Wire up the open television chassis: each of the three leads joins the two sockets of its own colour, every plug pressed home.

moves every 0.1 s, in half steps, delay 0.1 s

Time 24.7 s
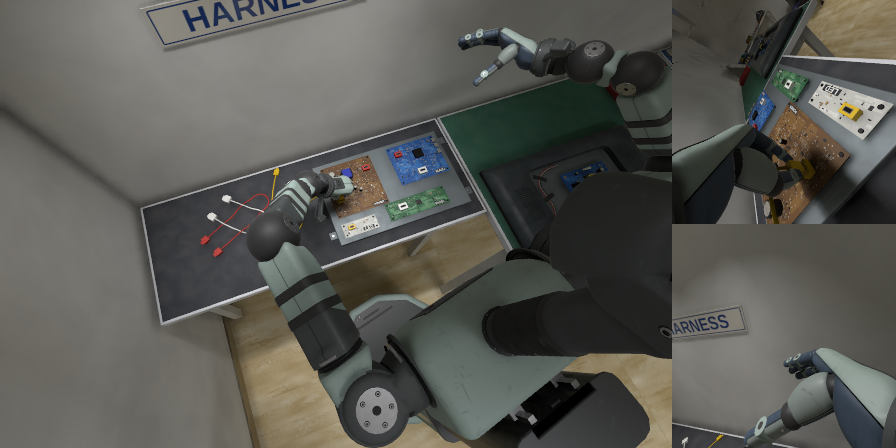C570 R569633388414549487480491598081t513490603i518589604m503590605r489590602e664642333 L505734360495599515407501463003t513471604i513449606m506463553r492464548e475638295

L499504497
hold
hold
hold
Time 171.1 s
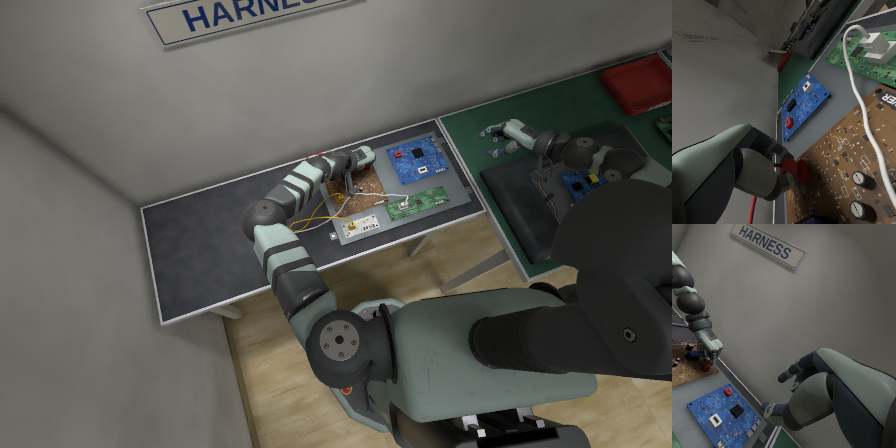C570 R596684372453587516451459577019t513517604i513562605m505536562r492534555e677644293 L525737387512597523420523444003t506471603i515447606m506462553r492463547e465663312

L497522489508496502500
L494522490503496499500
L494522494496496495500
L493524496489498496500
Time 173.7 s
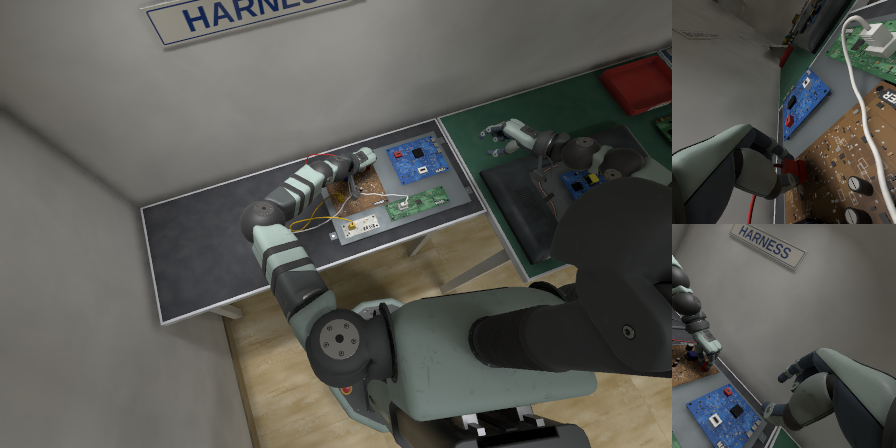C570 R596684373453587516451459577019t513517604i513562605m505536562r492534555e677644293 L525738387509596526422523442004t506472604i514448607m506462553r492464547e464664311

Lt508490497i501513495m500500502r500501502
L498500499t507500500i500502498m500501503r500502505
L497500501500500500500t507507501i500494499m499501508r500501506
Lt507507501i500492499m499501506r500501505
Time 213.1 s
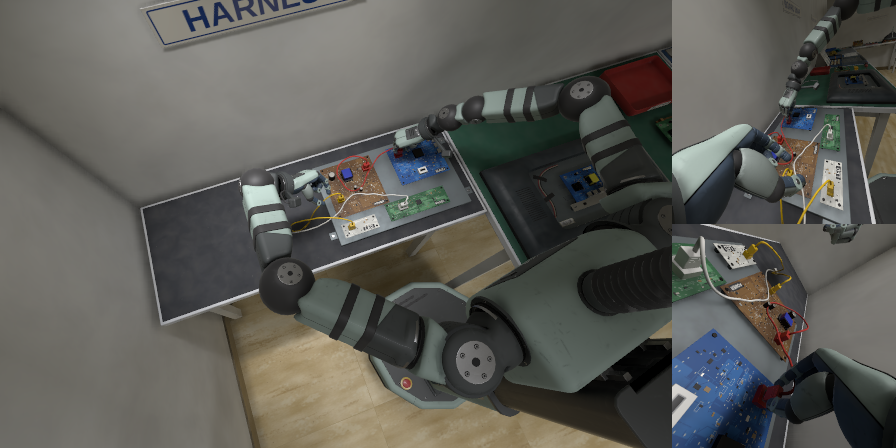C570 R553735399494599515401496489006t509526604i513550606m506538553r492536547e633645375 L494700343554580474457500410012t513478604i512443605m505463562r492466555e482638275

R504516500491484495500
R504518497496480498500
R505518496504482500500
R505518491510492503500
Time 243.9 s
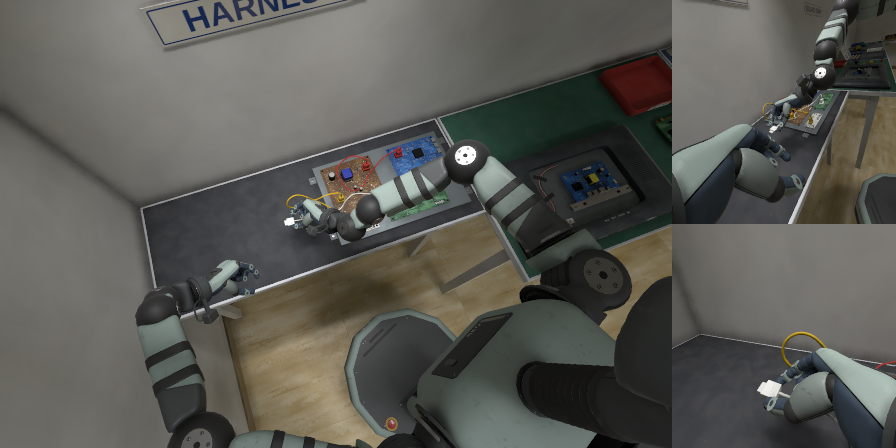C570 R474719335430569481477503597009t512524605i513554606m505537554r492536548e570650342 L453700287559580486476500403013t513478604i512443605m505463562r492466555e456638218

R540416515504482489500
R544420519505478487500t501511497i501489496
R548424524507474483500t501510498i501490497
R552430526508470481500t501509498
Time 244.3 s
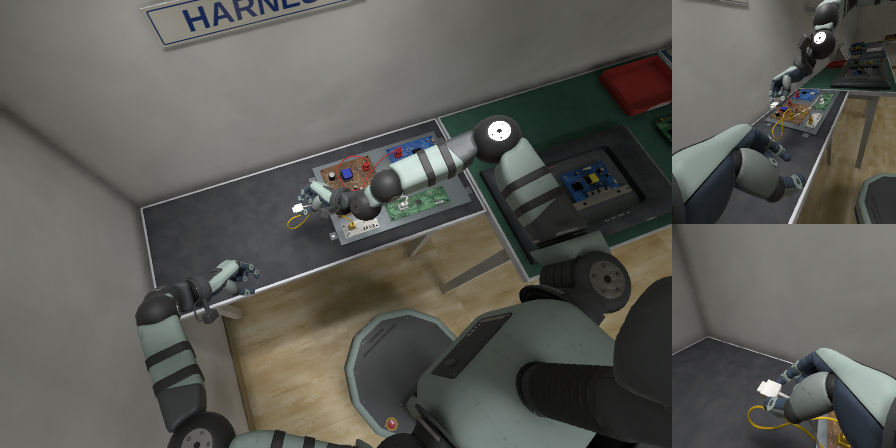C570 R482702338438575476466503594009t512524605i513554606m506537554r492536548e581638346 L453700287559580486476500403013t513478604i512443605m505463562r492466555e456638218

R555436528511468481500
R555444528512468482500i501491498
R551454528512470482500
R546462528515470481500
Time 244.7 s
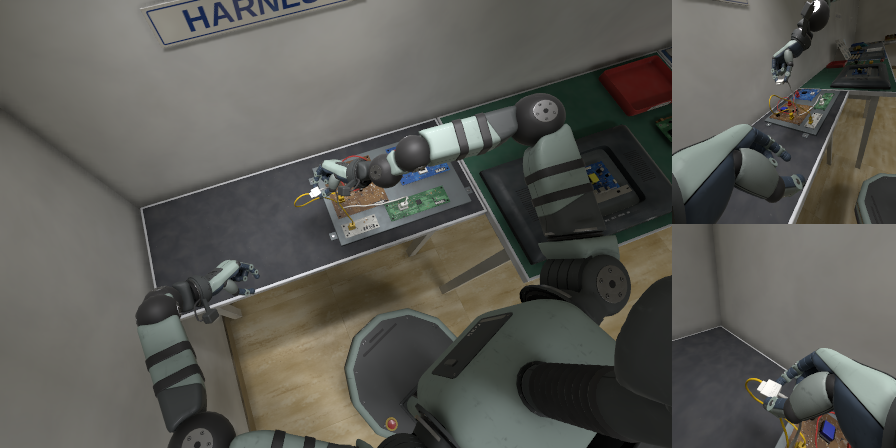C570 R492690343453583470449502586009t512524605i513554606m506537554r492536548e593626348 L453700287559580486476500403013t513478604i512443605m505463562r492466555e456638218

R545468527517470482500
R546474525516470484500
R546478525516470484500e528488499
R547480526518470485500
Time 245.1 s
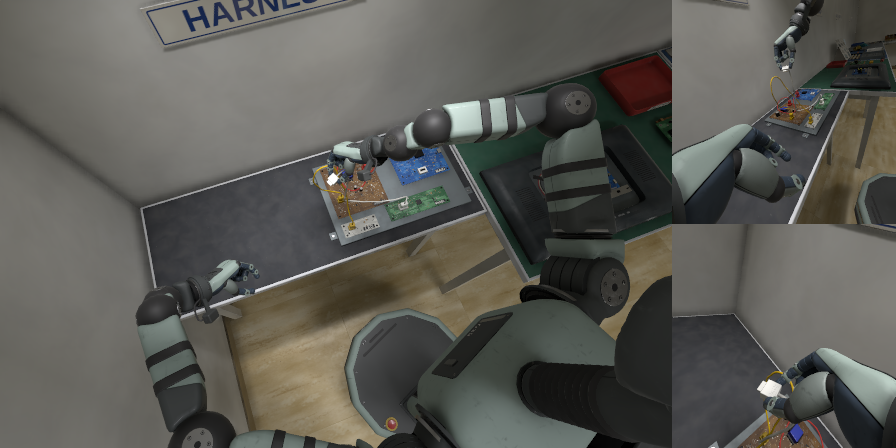C570 R503682350473592471430502571009t512524605i513554606m506537554r492536548e601620347 L453700287559580486476500403013t513478604i512443605m505463562r492466555e456638218

R549484527519470485500
R550488525521470486500
R550494525523470487500
R548496521519472490500
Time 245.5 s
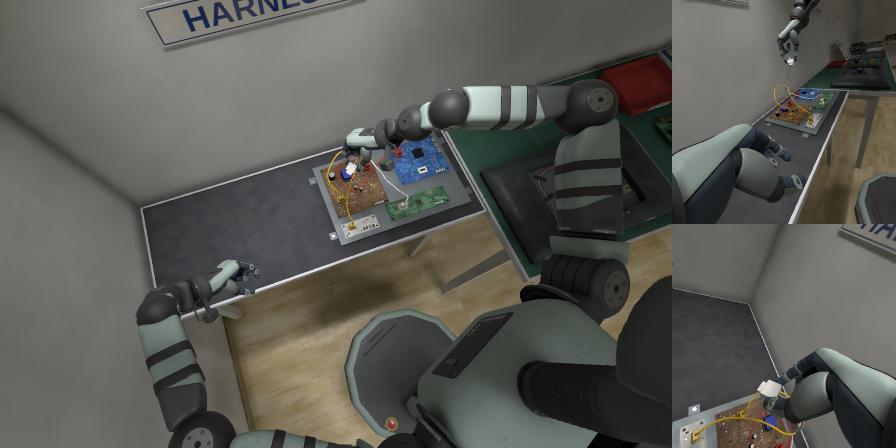C570 R512679355487597479417502556009t512524605i513554606m506537554r492536548e608617347 L453700287559580485476500403013t513478604i512443605m505463562r492466555e456638218

R531498515513482493500
hold
hold
hold
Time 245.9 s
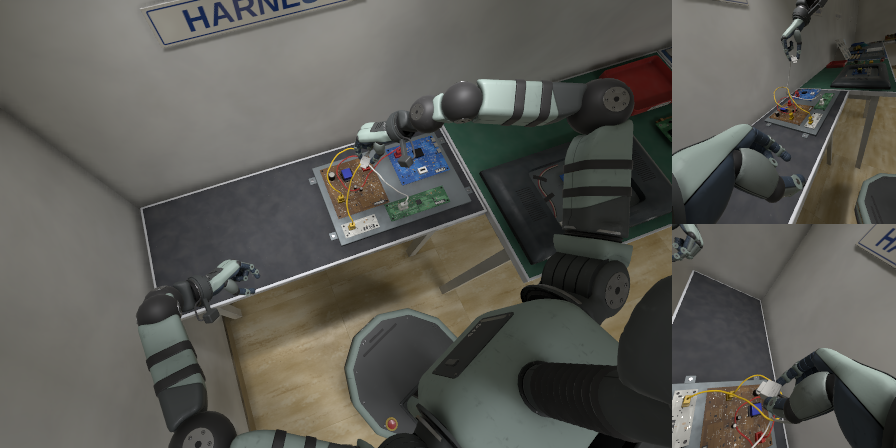C570 R520679359496599489409501542009t512524605i513554606m506537554r492536548e612616346 L453700287559580485476500403013t513478604i512443605m505463562r492466555e456638218

hold
hold
R502498496t500509497
hold
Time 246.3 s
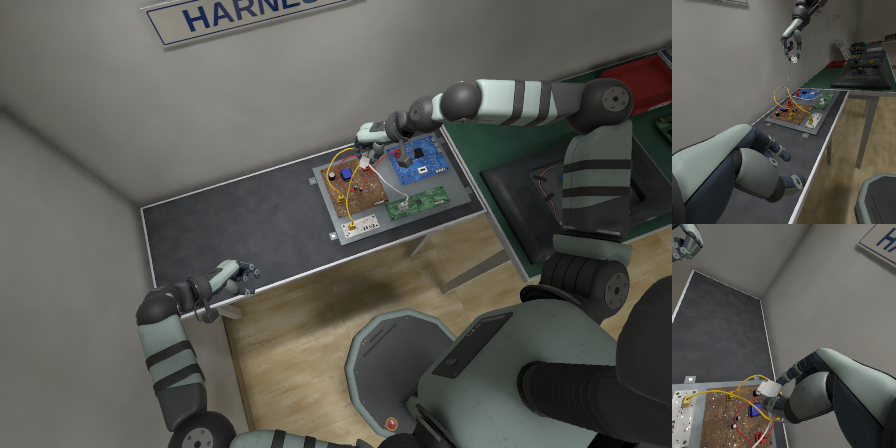C570 R520679359496599489409501542009t512524605i513554606m506537554r492536548e612616346 L453700287559580485476500403013t513478604i512443605m505463562r492466555e456638218

hold
hold
R523500508510488499500
R542504518519474494500
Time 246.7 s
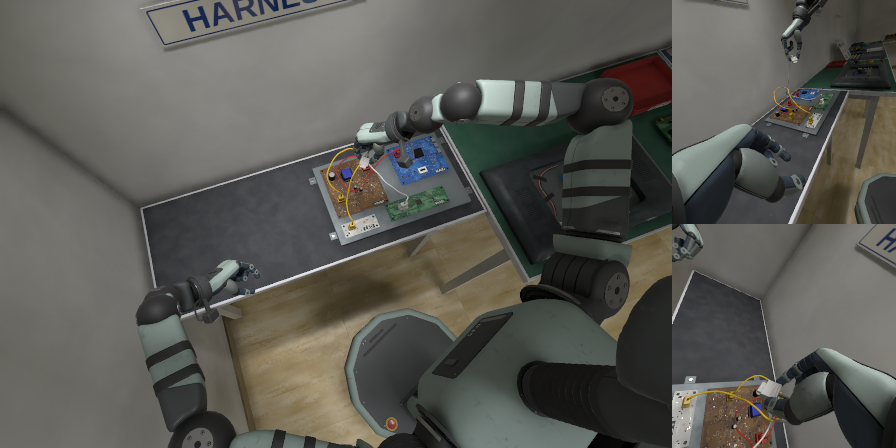C570 R520679359496599489409501542009t512524604i512554606m506537554r492536548e612616346 L453700287559580486476500403013t513478604i512443605m505463562r492466555e456638218

R556508523524470493500
R556510526524470493500
R557514524525472496500
R555516525525472496500e546524500
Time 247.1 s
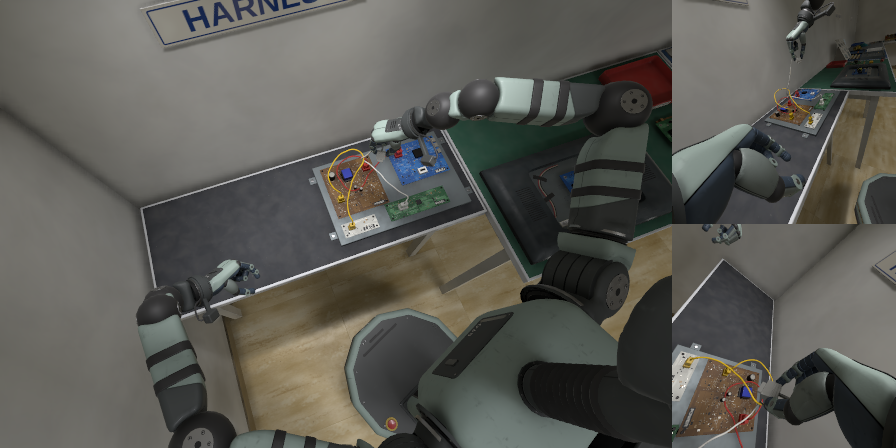C570 R531681365502600506402500521009t512524604i512554606m506537554r492536548e620617346 L453700287559580486476500403013t513478604i512443605m505463562r492466555e456638218

R556520523527472496500
R556524523526472498500
R557528522527474501500
R558532523529474502500
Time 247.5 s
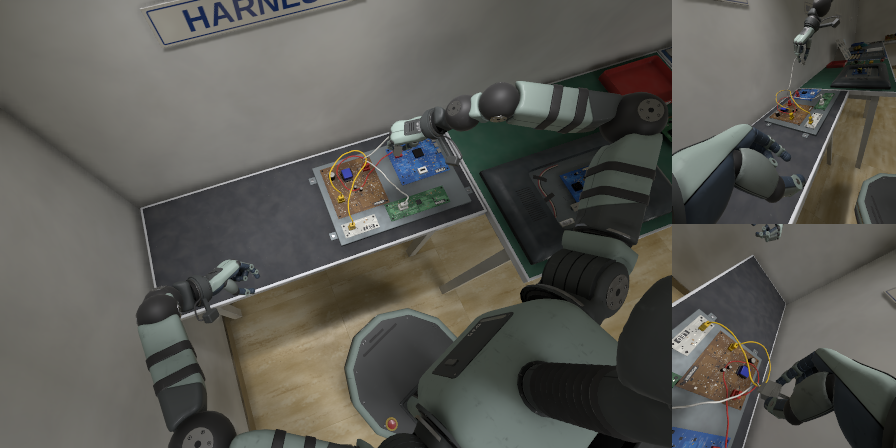C570 R541685370501597523400500503009t512524604i512554606m506537554r492536548e631622345 L453700287559580485476500403013t513478604i512443605m505463562r492466555e456638218

R561538526529474502500
R564546528528474504500
R567554527527476505500
R565560526527480505500
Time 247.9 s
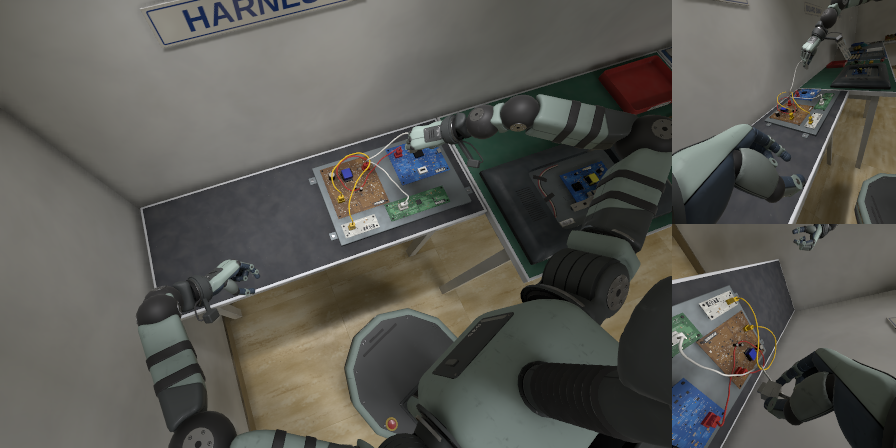C570 R553693377492591541401499484009t512524604i512554606m506537554r492536548e645632341 L453700287559580486476500403013t513478604i512443605m505463562r492466555e456638218

R562566525526482507500
R557570522522484505500
R549572520518488505500i502489497
R542572516511492504500i502490497
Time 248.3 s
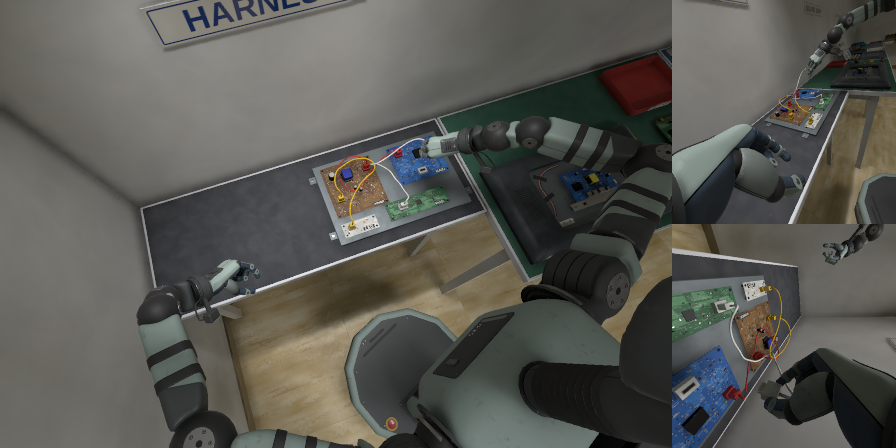C570 R567708383481581555405498470009t512524604i512554606m506537554r492536548e656644334 L453700287559580485476500403013t513478604i512443605m505463562r492466555e456638219

R534568509508496502500
R527558505506498501500t500509498
R515534501
hold
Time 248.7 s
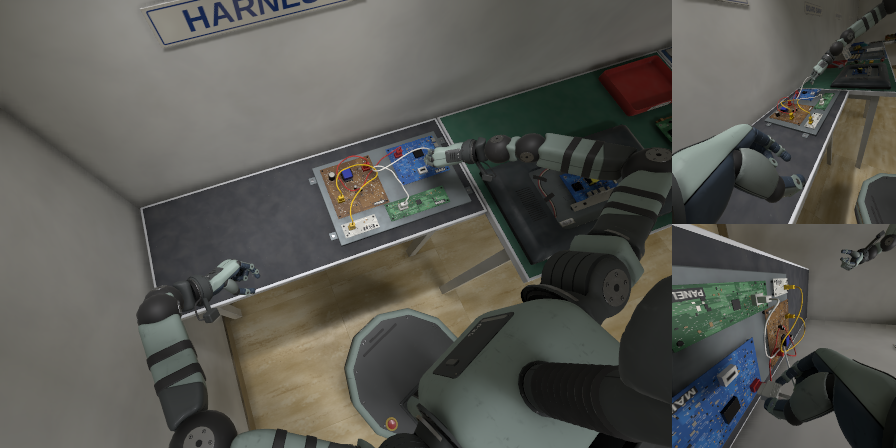C570 R573721385478578559406498467009t511524604i513554606m506537554r492536548e657647333 L453700288559580485476500403013t513478604i512443605m505463562r492466555e456638219

hold
Rt503510498
hold
hold
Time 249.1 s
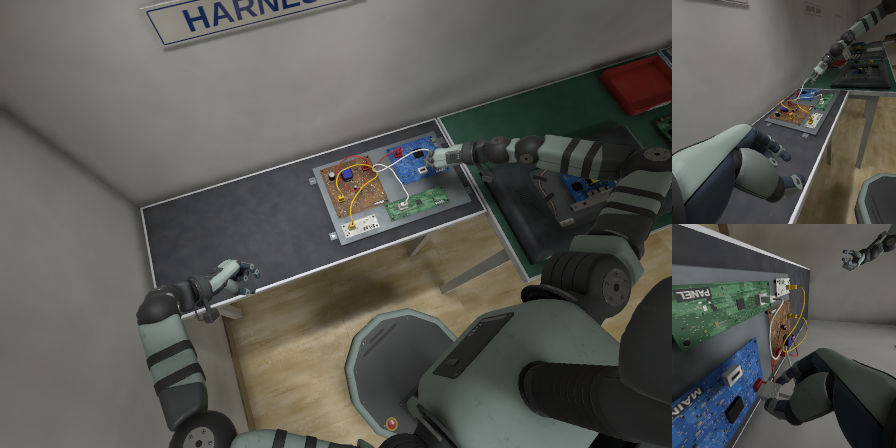C570 R573722385478578559406498467009t511524604i513553606m506537554r492536548e657647334 L453700287559580485476500403013t513478604i512443605m505463562r492466555e456638219

hold
R496510498499500502500
R493522496498500504500
R493530496497500505500
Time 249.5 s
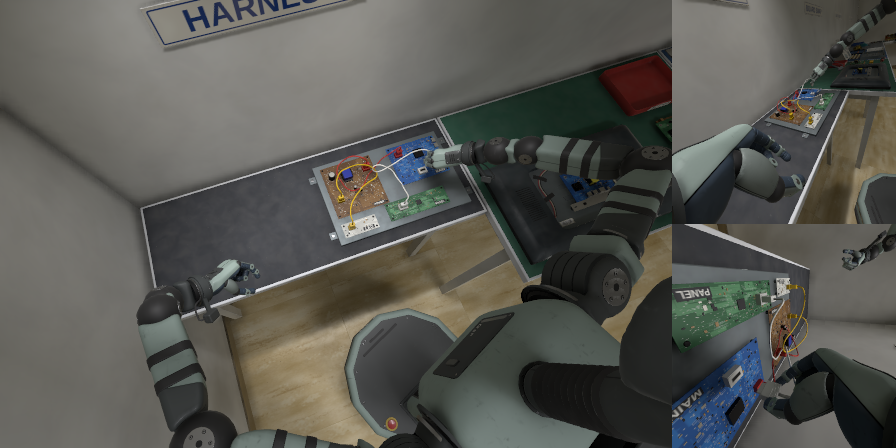C570 R573724385477578558406497467009t512524605i513554606m506537554r492536548e656646334 L453700287559580485476500403013t513478604i512443605m505463562r492466555e456638219

R495530497
R497530496501502503500
R497526496501502503500
R500516496
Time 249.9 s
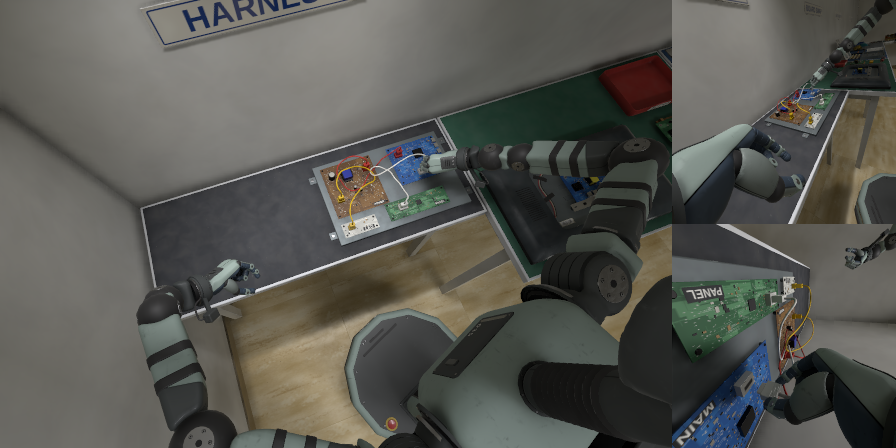C570 R572730385476578558406495467009t512524605i513554606m506537554r492536548e651646338 L453700288559580485476500403013t513478604i512443605m505463562r492466555e456638219

hold
R501498498
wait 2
R501502498
R500508500
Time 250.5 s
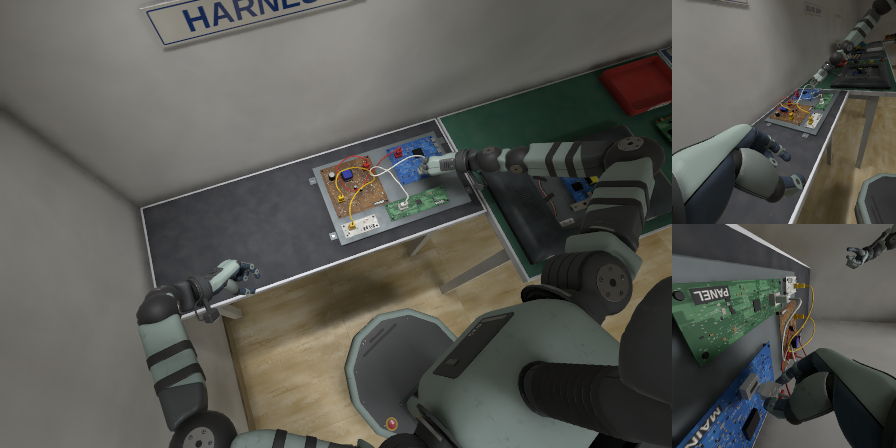C570 R572732385475578558406494468009t512524605i513554606m506537554r492536548e649646339 L453700287559580485476500403013t513478604i512443605m505463562r492466555e456638219

R500512500
R501510498
R503506499
R503504499t503511497
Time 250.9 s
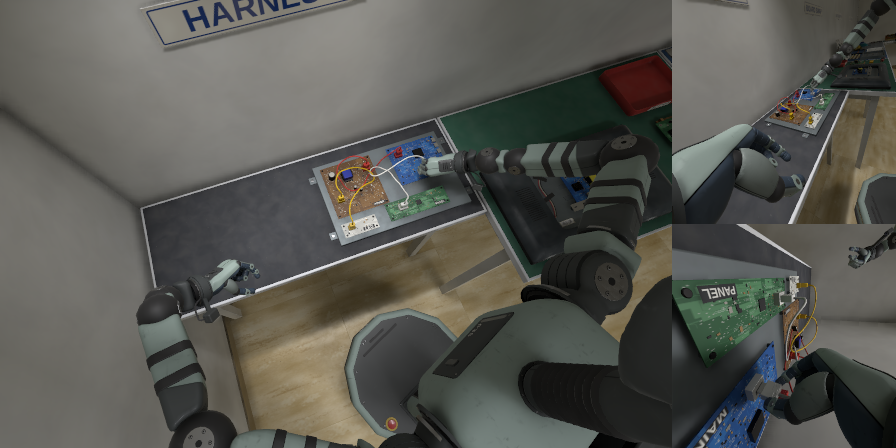C570 R571734385475578558406494468009t512524605i513554606m506537554r492536548e647646341 L453700287559580485476500403013t513478604i512443605m505463562r492466555e456638219

R501504498t503512497i501489497m500500499r500500499
Rt503514496i501487496
Rt503515496i502485495
Rt504517495i503484495
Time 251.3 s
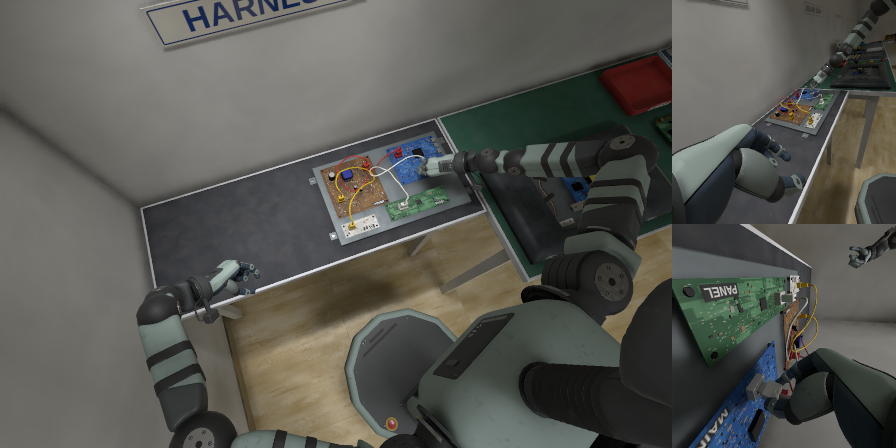C570 R571735385475578558406494468009t511524605i513554606m506537553r492536548e647646341 L453700287559580486476500403013t513478604i512443605m505463562r492466555e456638219

Rt504518494i503482494
Ri503483494
hold
Rt504516496i502485495r500501499
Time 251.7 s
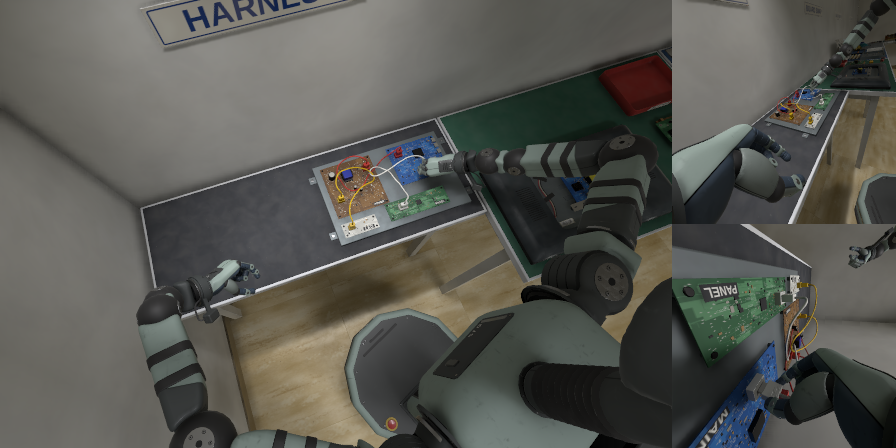C570 R571735385475578558406494468009t511524604i513553606m506537553r492536547e647646341 L453700287559580485476500403013t513478604i512443605m505463562r492466555e456638219

Rt504514497i502486496
R502500496493498496500t504513497i502487496
R501500498477498492500t504513497i502489497
R502500501467498489500t503512497
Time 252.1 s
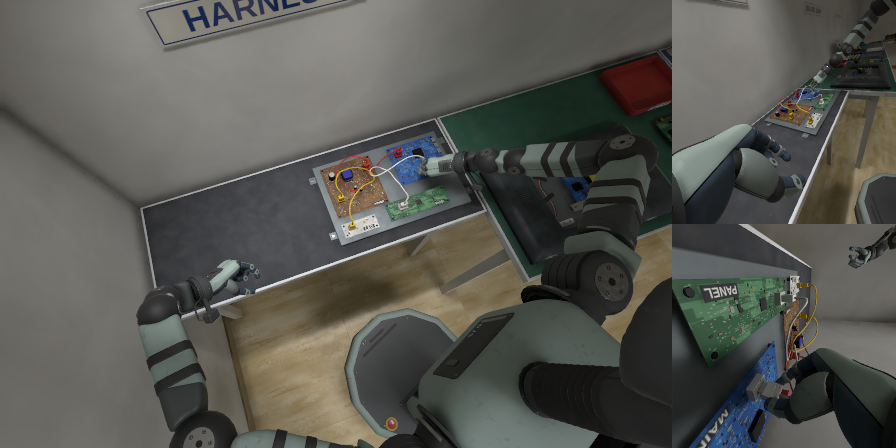C570 R572735385476579557406494467009t512524605i513553606m506537553r492537547e647646341 L453700287559580485476500403013t513478604i512443605m505463562r492466555e456638219

R502500501464498487500
R500500500464498487500i501490497
R501500498464498487500
R501502498462498486500t503511497
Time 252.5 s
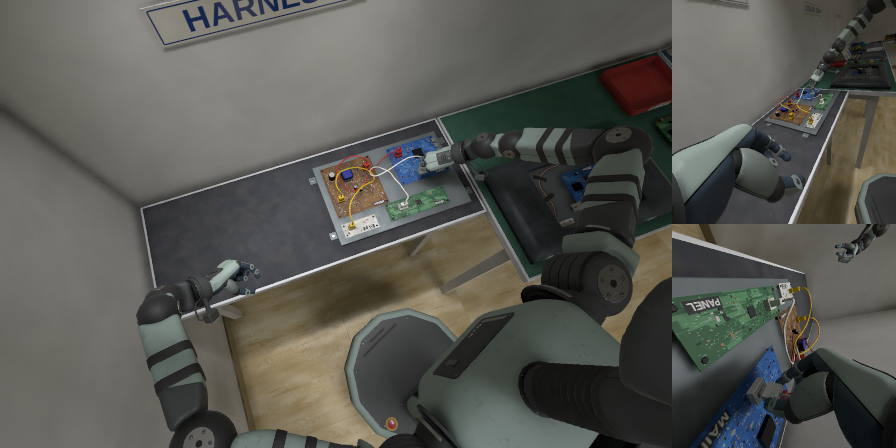C570 R572735385481590539406494467009t512524605i513553606m506537553r492537547e641643344 L453700287559580485476500403013t513478604i512443605m505463562r492466555e456638219

R501502498462498486500
R501500498472498489500t502511497
R502500496485498494500
Rr500499501
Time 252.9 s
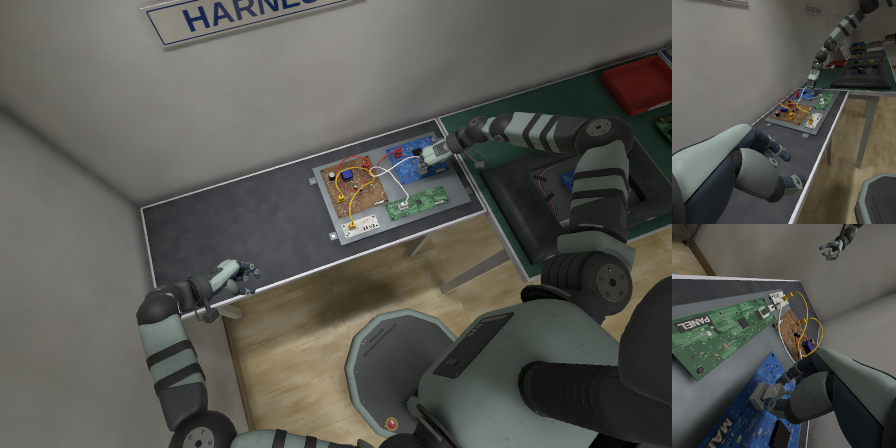C570 R572735385489599513406494467009t512524605i513554606m506537553r492537547e633642348 L453700287559580485476500403013t513478604i512443605m505463562r492466555e456638219

hold
hold
R502502496500502500500t503516495i503484495m500500501r500500501
R502502496504506500500t504524491i504477490
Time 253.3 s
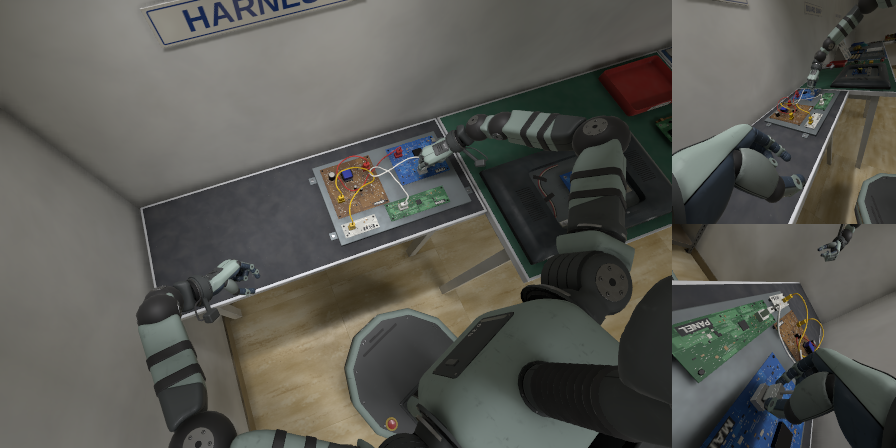C570 R572735385490599511406494467009t511524605i513554606m506537553r492536547e632642348 L453700287559580485476500403013t513478604i512443605m505463562r492466555e456638218

R502502496504508500500t504526490i505475489
R503502495502504501500m500500499r500500499
R502502496i502475489
hold
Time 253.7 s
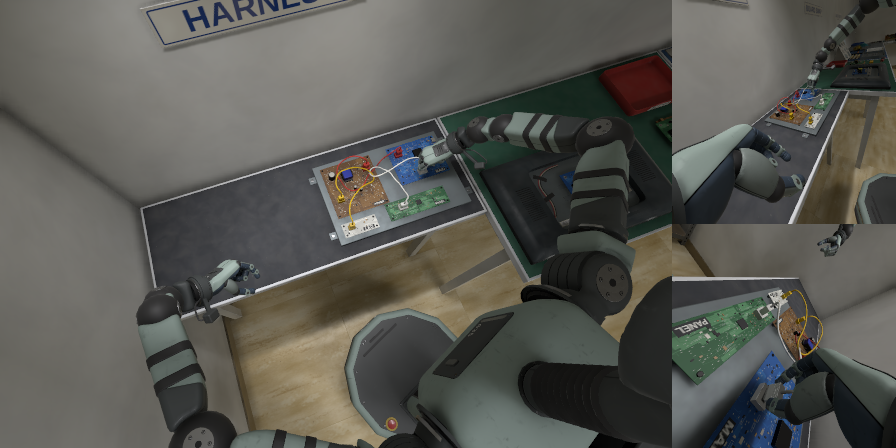C570 R572735385490599514405494470008t510525604i513553605m506537554r492536548e633642347 L453700287559580486476500403013t513478604i512443605m505463562r492466555e456638218

hold
hold
R504504497500508500500
R506508497500520500500
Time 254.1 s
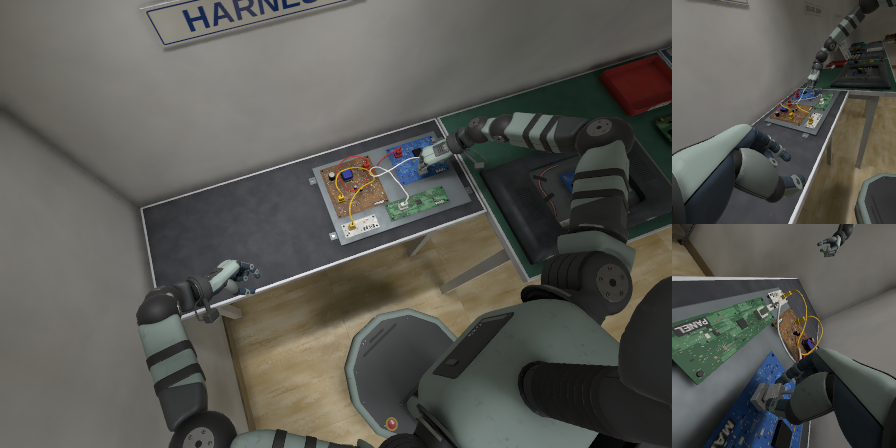C570 R572735385490599514405494470008t510525604i513553605m506537553r492536547e633642347 L453700287559580485476500403013t513478604i512443605m505463562r492466555e456638219

R507510499496522498500
R506512501491508495500
R506514501489492494500
R504514500491482495500
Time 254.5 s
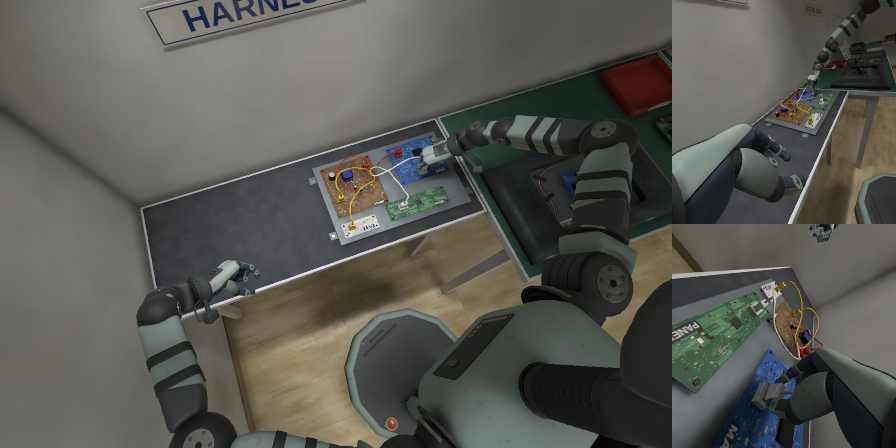C570 R572735385491599512402494480008t509525604i513553605m506537553r492536547e635642347 L453700287559580486476500403013t513478604i512443605m505463562r492466555e456638219

R502516496496482498500
R501516494504484500500
R503516490510494503500
R503514490515508506500
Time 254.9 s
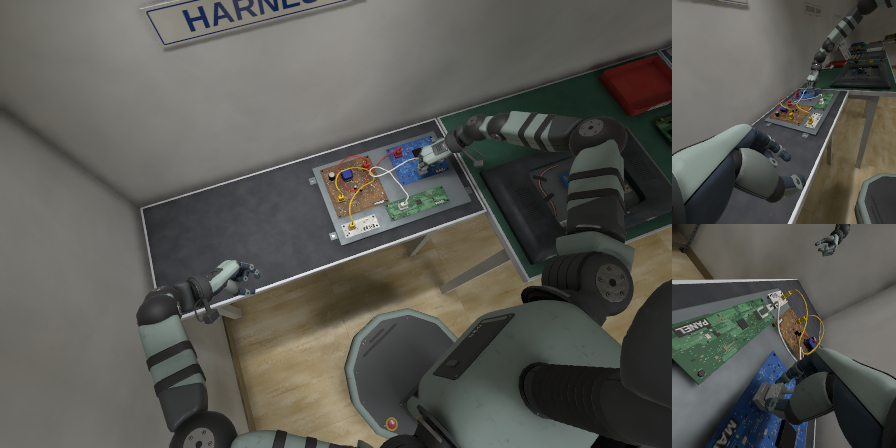C570 R572736385491599509405494470008t511524604i513553605m506537553r492536547e631642348 L453700287559580486476500403013t513478604i512443605m505463562r492466555e456638219

R505512491511518504500
R506512494506520501500
R505512498498514499500
R506512501490504497500
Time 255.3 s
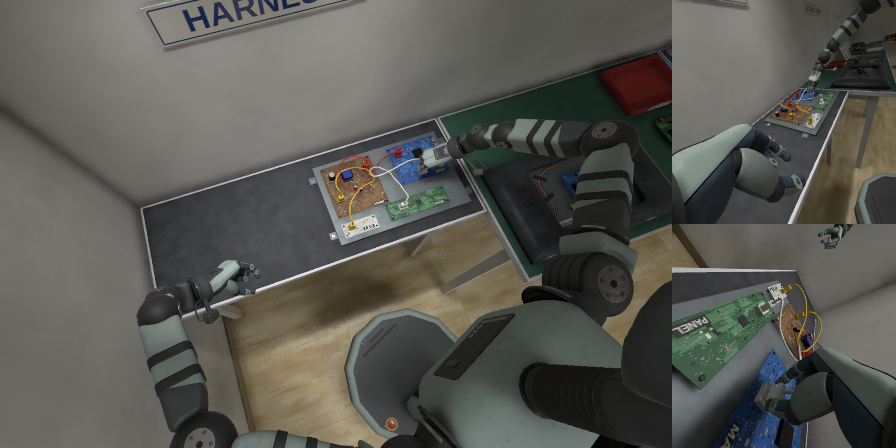C570 R572736385489598519403494477008t509524604i513552605m506537553r492536547e636642346 L453700287559580486476500403013t513478604i512443605m505463562r492466555e456638219

R505514503491494495500
R504514500495490497500
R505514498496490498500
hold
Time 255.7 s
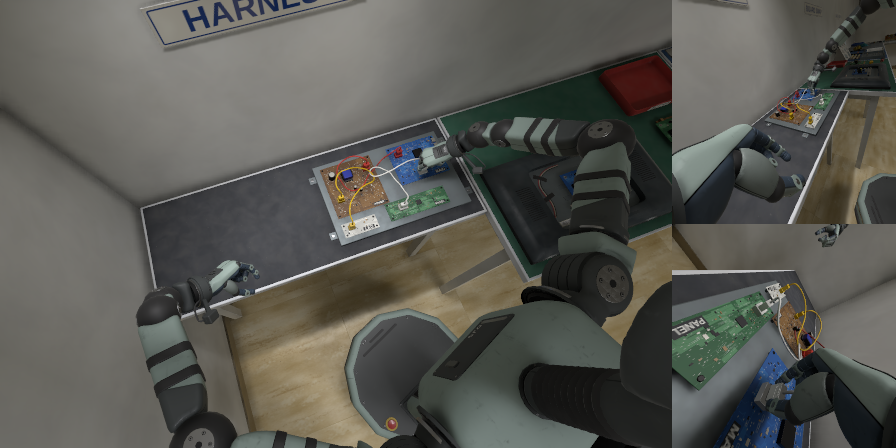C570 R572736385490598515403494476008t509524604i513552605m506537553r492536547e634643347 L453700287559580486476500403013t513478604i512443605m505463562r492466555e456638219

hold
hold
R505516498t507534484i506468483
R505518498497496496500t507536482i506467481
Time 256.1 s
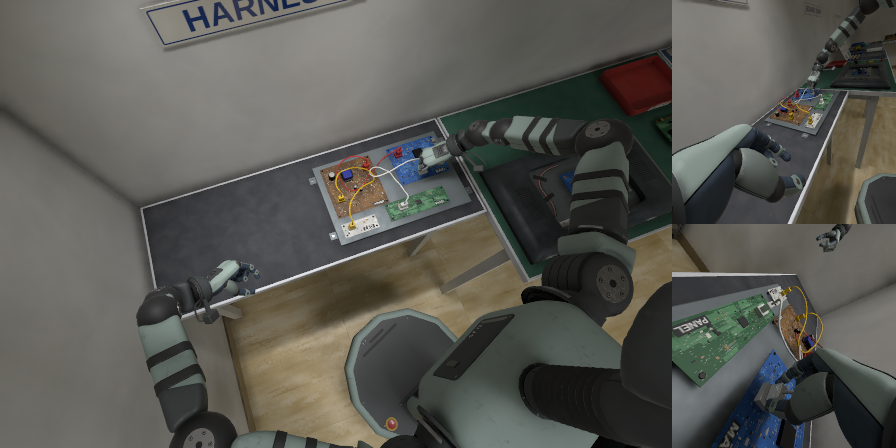C570 R572736385489598514404493473008t510524604i513552605m506537553r492536547e633643347 L453700287559580486476500403013t513478604i512443605m505463562r492466555e456638219

R506518497494494494500i507467481
R506516497494492494500t507536482i507466481
R506516497
R508518498496498500500
